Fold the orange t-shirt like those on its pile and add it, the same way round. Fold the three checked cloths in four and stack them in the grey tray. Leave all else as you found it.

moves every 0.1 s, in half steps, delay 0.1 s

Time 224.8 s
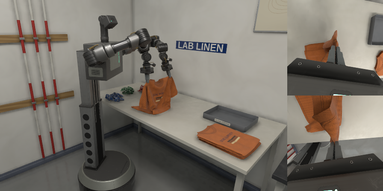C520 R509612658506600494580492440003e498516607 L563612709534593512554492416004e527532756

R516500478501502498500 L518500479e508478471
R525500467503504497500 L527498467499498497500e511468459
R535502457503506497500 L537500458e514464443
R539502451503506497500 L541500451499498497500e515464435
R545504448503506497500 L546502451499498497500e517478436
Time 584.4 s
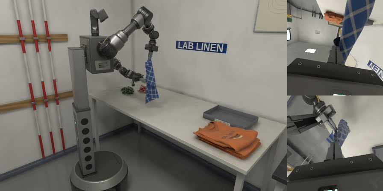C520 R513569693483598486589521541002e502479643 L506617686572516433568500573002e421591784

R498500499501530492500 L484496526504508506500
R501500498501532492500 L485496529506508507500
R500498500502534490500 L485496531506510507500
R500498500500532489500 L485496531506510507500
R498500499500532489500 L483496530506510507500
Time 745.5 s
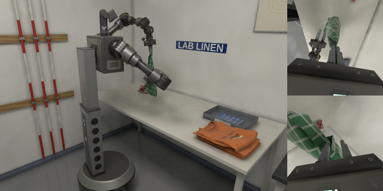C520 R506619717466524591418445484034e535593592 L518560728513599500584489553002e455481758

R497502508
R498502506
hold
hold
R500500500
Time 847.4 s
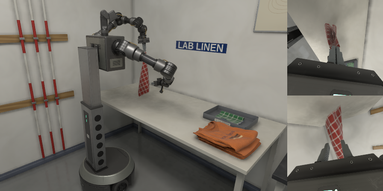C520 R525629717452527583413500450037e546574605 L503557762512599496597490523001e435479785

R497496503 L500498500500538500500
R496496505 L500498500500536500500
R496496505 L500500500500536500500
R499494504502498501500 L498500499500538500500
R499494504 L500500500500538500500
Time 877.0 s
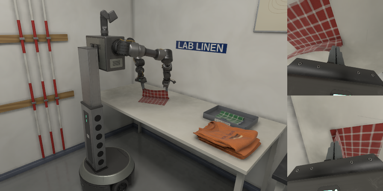C520 R562658746508592538469539413002e549557669 L500658766518597516435499576001e463540781

hold
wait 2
R499502496503500499500 L499502497
R499508491 L496508492
R495516483504500499500 L496516482500498500500
R492522476507500498500 L493522472e503528492
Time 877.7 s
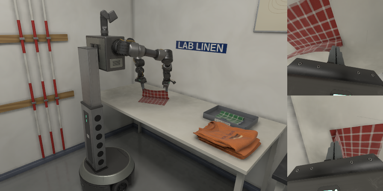C520 R562659745509592539469540414002e549557668 L500659765517597516435499576001e463541781

R489528466510500497500 L492528465500496500500e499542496
R491532461510500497500 L488530462e498548495
R489532460510500497500 L489532460500496500500e504540484
R487532459510500497500 L488532457
R485532458510500495500 L489532455e502542482
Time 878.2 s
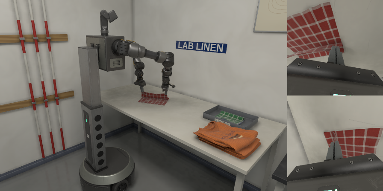C520 R560666737510589545470546417002e551562659 L497666757517597516433500574001e463549779

R488532457510500497500 L488530457e498546487
R489530455510500497500e503522456 L486530457e497546484
R488528457510500497500 L485530458499500497500e504534476
R487524461510500497500 L487526459e505528474
R488524464507500498500 L489522466e500532483
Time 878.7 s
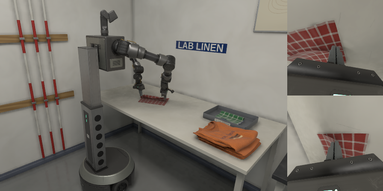C520 R557673727513585552472553420002e552568648 L494674747518597516433500574001e464559774

R491516473505500498500 L491516471e495532490
R494512483e496516475 L493510485e492528499
R498504493503500499500 L496504492e493518502
Le497508501
hold
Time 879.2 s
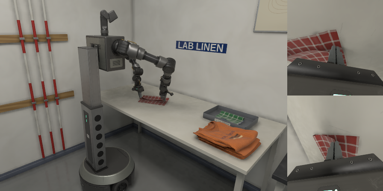C520 R555676722514583554472556422002e551572641 L493676742518597515433500574001e463565772

hold
L500500500
hold
R498500499
L499502497
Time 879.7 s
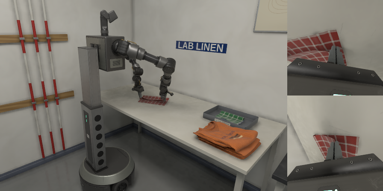C520 R555676722514583555472556422002e551572641 L493676742518597515433501574001e463565772

R496502492 L498502493
R497504486 L496504488
R495508479 L493506485
R494508476503500499500 L490510479
R493510474 L490512479
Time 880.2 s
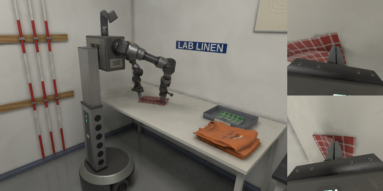C520 R554677719514582555472557422002e551573638 L491678739518597515433501574001e463567770

R493512474 L491512478
R493512474 L490512479
R493514474 L491514478e497524486
R494512476502500501500 L490514481e493528491
R494514481 L492514482e489530494
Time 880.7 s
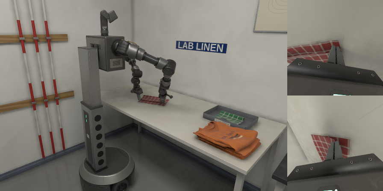C520 R552680713514582555472557423002e551574634 L490681735518597515433500574001e463570767

R495510483e494512481 L494510487e493522495
R498508489e494514481 L495506492e496514494
Re495512483 L498504495
hold
hold
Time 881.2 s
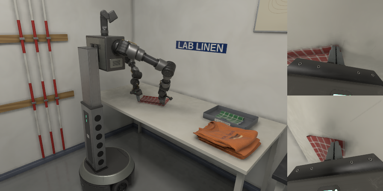C520 R552682710514582556472557423002e549577630 L488683732518597515433501574001e462575766

hold
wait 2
R501496503 L501496503
R502490505498502499500 L502490507
R504480512 L503480514500498500500
R506470517496504501500 L507472522
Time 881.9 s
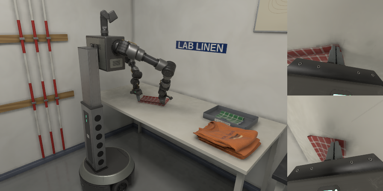C520 R552681711514582555472557423002e549577630 L489682733518597515433501574001e462574767

R506460524495504502500 L509464527
R507454526492506504500 L510456531499498502500
R510452525490504503500 L511452529
R510450525490502503500 L511450529500498500500
R509448522490502503500 L507450526
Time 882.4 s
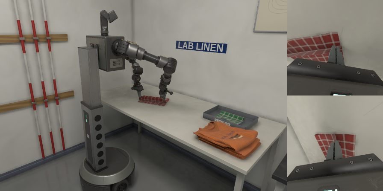C520 R554671716515585550468552421002e552570633 L491672739517597515432501573001e462567773

R507448522490500503500 L507448526
R506446519490500503500e511454528 L508446524
R506446519492500504500e510454525 L508446524
R507444515492500504500e509452522 L508446520
R506446513492500504500 L505448517
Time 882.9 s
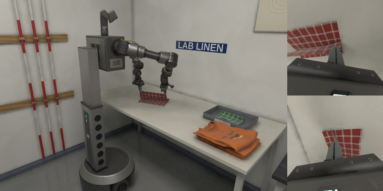C520 R556659721512589545467546418002e555560639 L493660745518597515431501573001e462556779

R505450510493500502500 L504450512
R502458507493500502500 L502458511
R501470504 L501468509
R502480505497500501500 L501480504
R501492503
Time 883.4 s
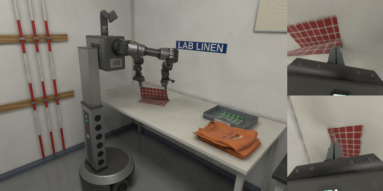C520 R556649723511591540466541416002e556552642 L494650748518597515431501573001e462547782

R502496501 L500498500
hold
hold
hold
hold
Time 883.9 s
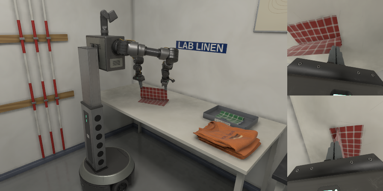C520 R557648723510591540466541415002e556551642 L494649748518597515431501573001e462546782

hold
hold
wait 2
R499504497 L498504499
R498510495 L498510495
R496522488503500499500 L495522490
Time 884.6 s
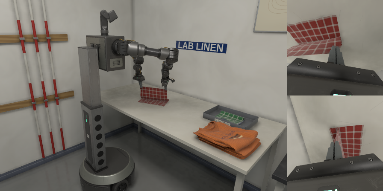C520 R557648723510591540466541415002e556552642 L494649748518597515431501573001e462547782

R495532483 L495530483
R491542478505500498500 L493540478
R492544476505502498500 L492544476
R489548472508502496500 L488548474
R491548473508500496500 L488548474
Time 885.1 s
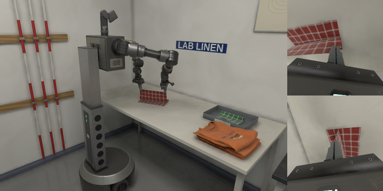C520 R555656719511590542466544417002e555557638 L493657744517597515431501573001e463553779

R489548471510500497500e493534468 L489548472
R489546471510500497500 L489548471
R489546471510500495500 L489546471
R489546472510500495500 L489544472
R491544473510500495500 L488544474
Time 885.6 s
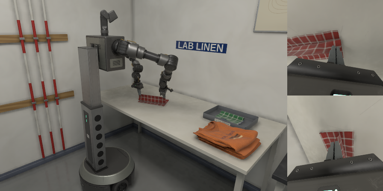C520 R552668712515586549468551420002e553568630 L490669737517597515431501573001e463565772

R492542476510500497500 L489544477
R492540480508500496500 L492540480
R494540483505500498500 L493538485
R496534488 L494532487
R496528492503500499500 L495526490
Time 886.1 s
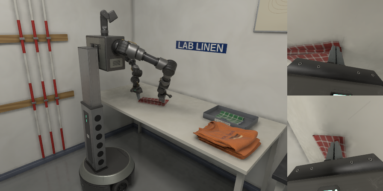C520 R550677707516583554469556423002e550574626 L488678732517597516431501573001e463571767

R498518495 L498518495
R499512497 L497512497
L500504500
hold
hold
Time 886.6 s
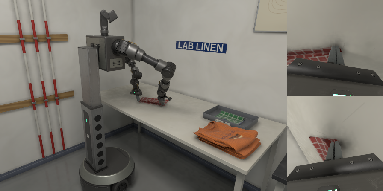C520 R550681706517582555469557424002e549577626 L488682731517597516431501573001e462575765

hold
R501494503 L499494504
R502488507 L502488507
R505476515497500501500e512478515 L505476517
R508464524493500502500 L508466524
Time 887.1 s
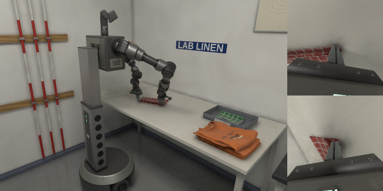C520 R550680707517582555469557424002e549577626 L488681731518597515431501573001e462574766

R511454534490500503500 L509456533500498500500
R513448539490500505500 L512450538
R515446542490500505500 L512446543500496500500
R516446542490502505500 L514446543500496500500
R516448544490500503500 L513448545500496500500
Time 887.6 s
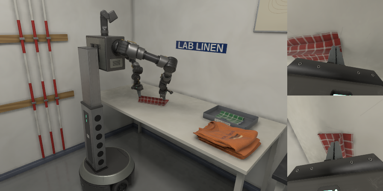C520 R553669715514586549468551420002e553569632 L491670740518597516430501572001e463565773

R517448547489500502500 L515450546498496499500
R516450549488500504500 L514452548498494499500
R516450549488502504500 L516452549
R516454549490500505500e500458564 L516454549500494500500
R516454549490500503500e497462561 L516456549500494500500
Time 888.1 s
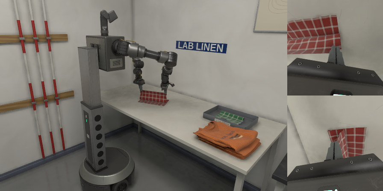C520 R557657726511590541466542416002e555560644 L495658750518597515428502569001e461554782

R518456549490500503500e494464564 L518456549500494500500
R518458549489500502500 L517458553500494500500
R519458554489500502500 L517460553498492499500
R518460556488500504500 L518460556498490499500
R520462556490502505500 L520460556498490499500
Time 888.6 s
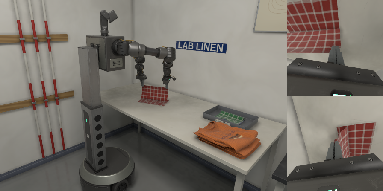C520 R562647738508594534465535413002e553552659 L499649762517597515424503565001e457546789

R521464554490502503500 L520462556498492499500
R520466550490500503500 L517468551499492497500
R516472544491500501500 L514474543501494498500
R511480534 L509482533500494500500
R507488522497500501500 L507486522
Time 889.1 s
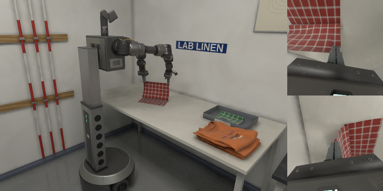C520 R566639751505596527464527411002e546546678 L504640775517597516420505559001e453539796

L503494510500498500500
hold
hold
hold
hold
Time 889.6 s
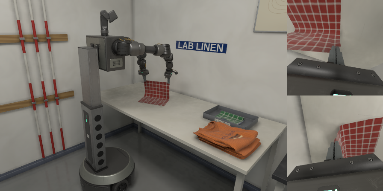C520 R567639752504596527464526411002e545546680 L505640776517597516419505559001e452538796

hold
hold
hold
hold
hold
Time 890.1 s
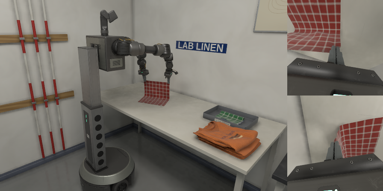C520 R567639752504596527464526411002e545546680 L505640776518597516419505559001e452538796

hold
hold
hold
hold
hold
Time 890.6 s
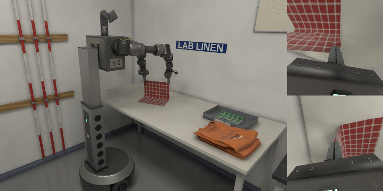C520 R567639752504596527464526411002e545546680 L505640776518597516419505559001e452538796

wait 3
R499502496 L499502497
R497506490501500498500 L496506492500502500500
R494514483 L494514483502504501500
R491520473503500497500 L493522474501506503500
R489528466505500498500 L489528466501508503500
R487534461508500496500 L488532462501508503500
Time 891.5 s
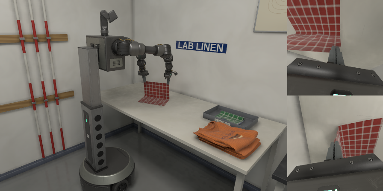C520 R566641749506596527464527411002e547548676 L504642773517597516421504561001e453540795

R485538460510500497500 L487536459502508501500
R485540460510500497500 L487540459502508501500
R487538461510500497500 L486540463502506501500
R486540463510500497500 L486540463502506501500
R486542463512500496500e511528447 L485540465502506501500
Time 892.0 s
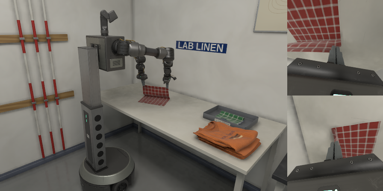C520 R562650740508594534465534413002e552553663 L501651764517597516425503566001e457546790

R486542463512500496500e509526452 L486542463500506500500
R487540461512500496500e507528451 L486542463500506500500
R487540461510500497500 L486542463499506502500
R487540461510500497500 L486538463501506503500
R487540461510500495500 L487538461
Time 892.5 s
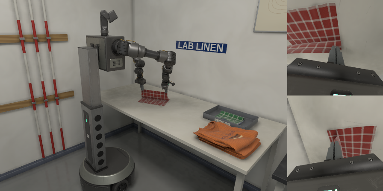C520 R559660730512590542466544417002e553562649 L497662755517597515428502570001e459556784

R487538461510500495500 L485538460
R487538459510500495500 L485538458500502500500
R485538460510500497500 L485538460
R485538458510500497500 L485536460
R488532464510500497500 L486534463500502500500
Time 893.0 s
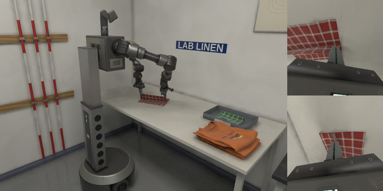C520 R555669721515586549468551420002e552569638 L494671746517597516430501571001e461564777

R490526469510500497500 L490526469
R491520478 L491520478
R493514485505500498500 L494512487
L496506492
hold
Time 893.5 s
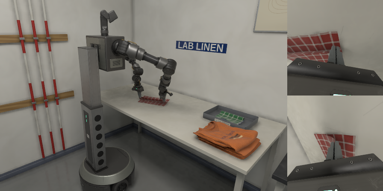C520 R553675715516583554469556423002e551573632 L491676740517597515430501572001e462568773

L500500500
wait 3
R498498499 L498498499
R499496497 L499496497
R498492493 L498492495
R497488490499502502500 L498488493
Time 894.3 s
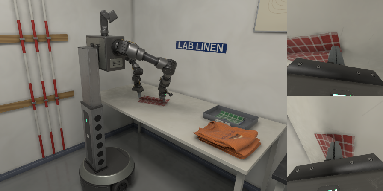C520 R553674715516583554469556423002e551573632 L491676739517597515430501571001e462568773

R495484490 L496484492
R495484490497502501500 L496484492
R496484488 L496484492
R497486490 L496486492
R498488493 L498490493
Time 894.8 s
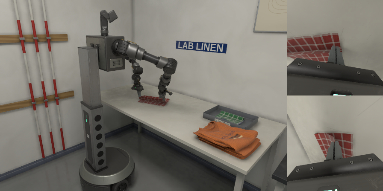C520 R552671712516584553468555423002e552571629 L491672738517597515430501572001e463566772

R498494495500502500500 L499494496
L499496497
hold
R500498500
hold
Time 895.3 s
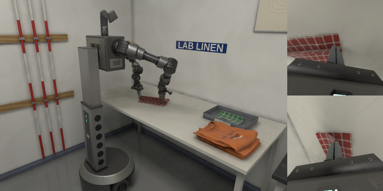C520 R552670711517584552467555423002e552570628 L490671737517597515430501572001e463565772

L500500500
hold
hold
R499502497e502496507 L498502499
R498504495e501498503 L497504497
R497508490 L496510492
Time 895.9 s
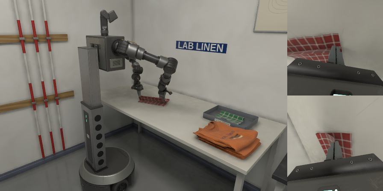C520 R552670711517584552467555423002e552569628 L490671737517597515430501572001e463565772

R496512488 L496514488502502501500
R494516483503500499500 L495518485
R492520480 L493522485
R494522481503502499500 L491524484500502500500
R495524485503502499500 L492524486
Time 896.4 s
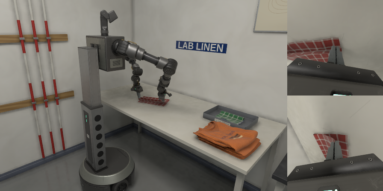C520 R550674707517583553467556424002e551572625 L489676733517597516431500572001e463569768

R495526490503502499500 L493524489
R495526490 L493526489
R496524492 L495522490
R498522493503502499500 L496520492
R499516497 L496514494
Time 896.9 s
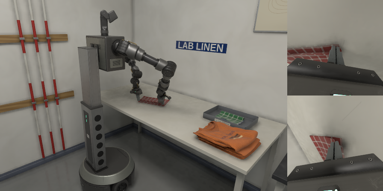C520 R549679705518582554467557425002e549576625 L488681731517597516431500573001e463573766

R499512497 L497510497
R500504500
hold
hold
R501500503500500500510 L499500502500500500510
R502498505
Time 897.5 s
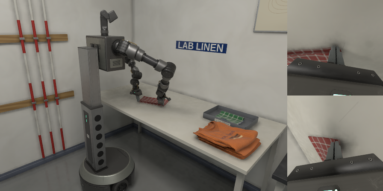C520 R549682705519582555466557425002e548578625 L488682730517597516431500573001e462575765

R503498510
R505496510500500500513 L500498500500500500518
R503494510
R504490508500500500505 L499496497500500500504
R499484502 L498492499
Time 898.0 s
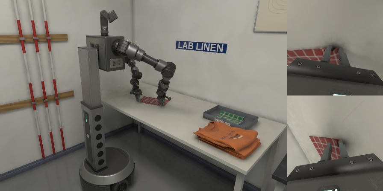C520 R550681707519582554466557425029e549577626 L487682731517597516431500573028e462575765

R499478496 L497484497
R495470485 L495470496
R493466478e509472476 L492460493
R490466479499502502500 L493462495498492499500
R491472484499506502500 L496470499496480499500
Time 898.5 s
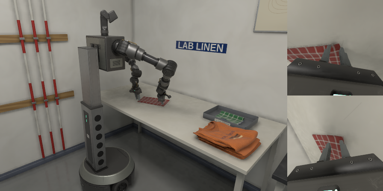C520 R549674704519582554466557425029e550572622 L486676729517597515431501572028e464570766

R490480492499510504500 L499480504494470498500
R490482498499512504500 L502484507494464498500
R489484502498512506500 L502486513492460497500
R486486503498512506500 L505486517492458497503
R485488505496512505500 L505486521492458497500e486504527
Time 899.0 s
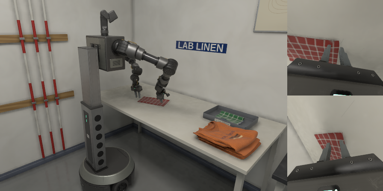C520 R547670703520583552458555428029e551571620 L487672731515598515415505552028e463570769

R485488507496512505500 L507488522492460497500
R484488509498514506500 L506490525492460497500
R481488510498514506500 L507490528492458497500
R481490512498514506500 L509490529492458497500
R480490514498512506500 L508490531493460495500
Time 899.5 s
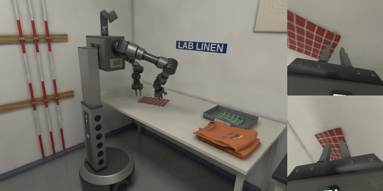C520 R543667705522585548447552432029e552570624 L488669737512598513402509517031e459570776

R480492514498512506500 L508492531493460495500
R480492514498512506500 L508492531492458497500
R479494516496514505500 L509494529492458497500
R477494515496514505500 L509494529492458497500
R478494513498514506500e500500534 L509494529494460498500
